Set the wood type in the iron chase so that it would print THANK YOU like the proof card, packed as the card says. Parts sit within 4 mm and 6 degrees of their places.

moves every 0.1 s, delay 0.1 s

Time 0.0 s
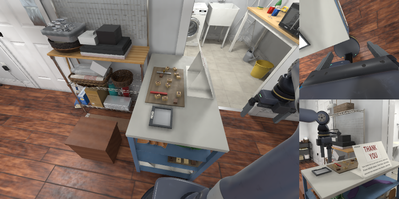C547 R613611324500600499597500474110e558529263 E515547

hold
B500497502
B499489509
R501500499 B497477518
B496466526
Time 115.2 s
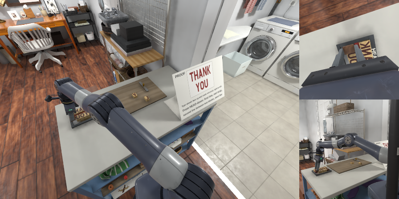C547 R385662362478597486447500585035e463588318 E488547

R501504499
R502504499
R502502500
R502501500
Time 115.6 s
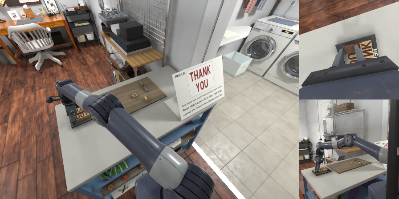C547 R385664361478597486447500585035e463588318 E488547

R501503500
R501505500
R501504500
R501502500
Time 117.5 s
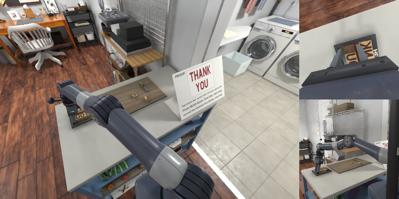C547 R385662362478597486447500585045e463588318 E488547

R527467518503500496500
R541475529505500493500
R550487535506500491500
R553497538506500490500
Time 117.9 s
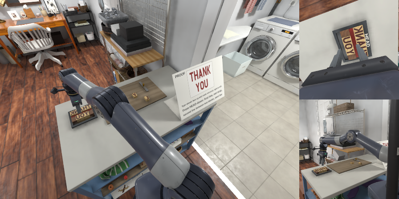C547 R401652374487599493447499585045e470580321 E488547

R554499540506501490500
R556499541506501490500
R556499539506500490500
R556499540507500490500
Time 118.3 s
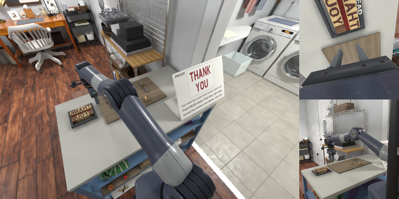C547 R424652391502600501448500585045e478577327 E488547

R555499540507500490500
R556499541506500490500
R555499540506500490500
R556499540507500490500
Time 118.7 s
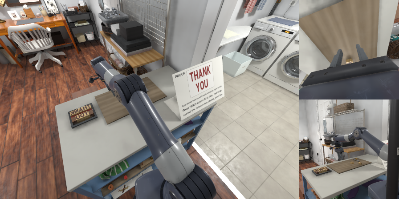C547 R448652408516598510447500585045e485578333 E488547

R555498540507500490500
R555498540507500490500
R555499540507500490500
R553499539506500490500
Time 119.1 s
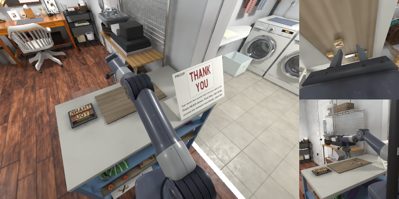C547 R472651426530593519447500585045e492582340 E488547

R549502536506500491500
R541508530505500493500
R528514520504500495500
R515515510503500497500
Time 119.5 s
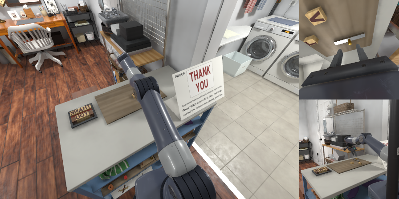C547 R489655438540588524447500585045e497592346 E488547

R505507503
R501501500
R500500499500500500500
hold
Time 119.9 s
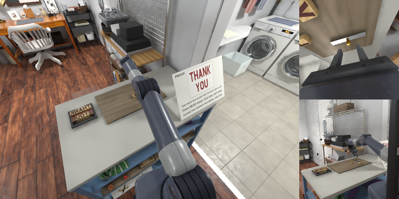C547 R491657440541588526447500585045e498593347 E488547

R501499499
R501501500500500500483
R500506500
R499509500
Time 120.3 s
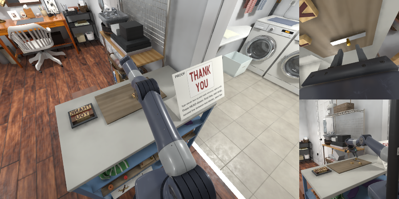C547 R490659440541588525447500585033e498594347 E488547

R499509500500501500500
R501507500
hold
R501499499
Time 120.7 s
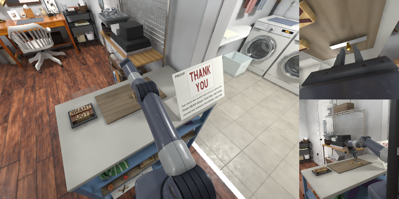C547 R490662440542587525448500586028e497597348 E488547

hold
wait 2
R501499499500500500472
hold
hold
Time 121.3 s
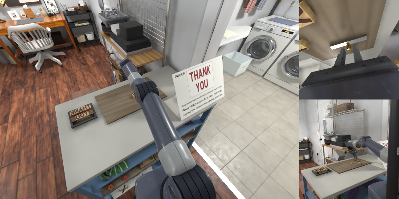C547 R490662440542587525448500586016e497597347 E488547

hold
hold
hold
R501499500
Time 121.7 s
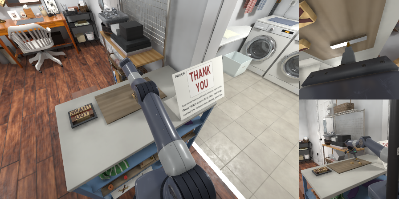C547 R490662440542587525448500586000e497597348 E488547

R501486499
R500471498500499500500
R489462489501493500500
R475465477500487500500
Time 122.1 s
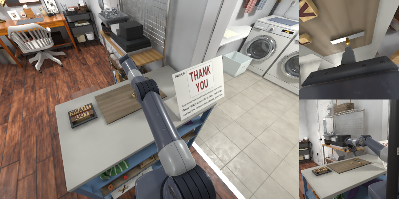C547 R488652438541587527445500583000e497589345 E488547

R463474465500481500500
R457491460500478500500
R453497458500476500500
R452499457500475500500
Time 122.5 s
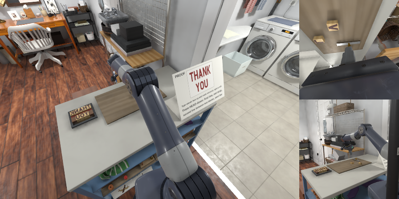C547 R469646423530587539421500561000e492567330 E488547

R453499457500475501500
R453499457499476501500
R453499457499476500500
R451500456500475500500
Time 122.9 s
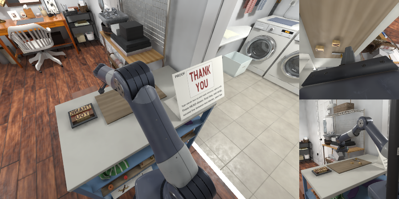C547 R448646404514587547404500528000e488557318 E488547

R452499456500475500500
R452499455500475500500
R453499456499476501500
R452499455499475501500
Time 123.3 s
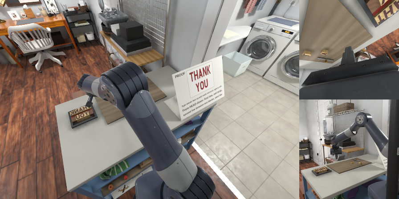C547 R426646385496587548400501491000e484552307 E488547

R452500455500475501500
R453502456500476500500
R460513462500479500500
R468525469500483501500
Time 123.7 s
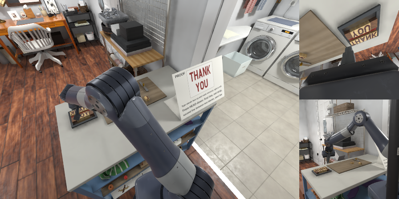C547 R406648367479587544410501456000e478553301 E488547

R481529482499490501500
R492528491499495500500
R498517498
R501506499
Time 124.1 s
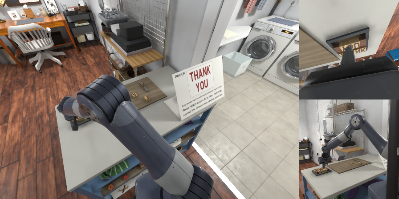C547 R400659362475588541415500448000e473557301 E488547

hold
hold
R513498511500506500540
R525497523500512500540
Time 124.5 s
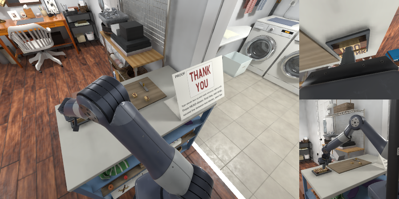C547 R402659364477588542413500451003e474557302 E488547

R536496531500517501540
R543495537500521500532
R547495541500523500500
R549495543500524500500
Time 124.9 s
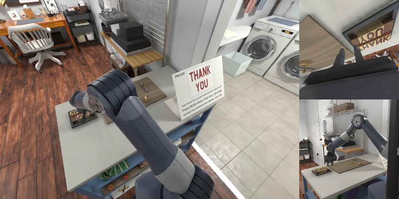C547 R419658379489588547402500478039e479556308 E488547

R550495543500525500500
R550495542501525500500
R550495541501525500500
R549495542500524499500
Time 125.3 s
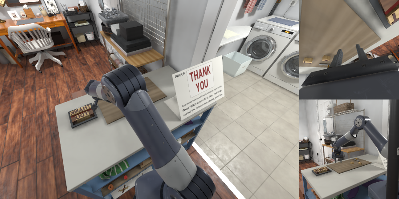C547 R441656397507587548401499515044e485558316 E488547

R549495542500524499500
R549495540500524500500
R549494539500524500500
R550495541501525500500
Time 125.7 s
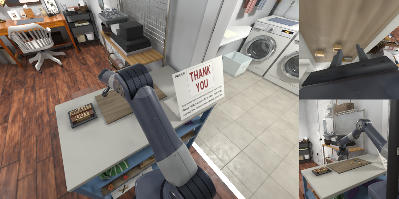C547 R462654415524588542413500550044e490565327 E488547

R548495540501524500500
R547495538500523500500
R544498536500522500500
R539503532500519500500
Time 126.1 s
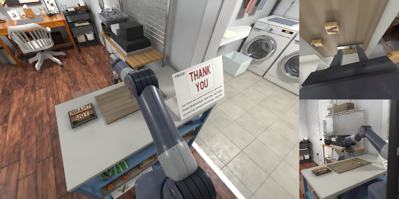C547 R482653432537588531436500577044e496579340 E488547

R527510521501513499500
R518515513501508499500
R508510506501504500500
R503503501
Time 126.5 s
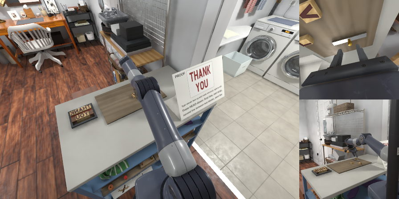C547 R491658439541588525448500585044e498592346 E488547

hold
hold
hold
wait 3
R500499500
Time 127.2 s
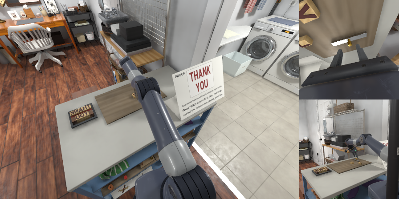C547 R491658439541587526448500585044e498591346 E488547

hold
hold
R501499499
R501503500500500500484
R501510502
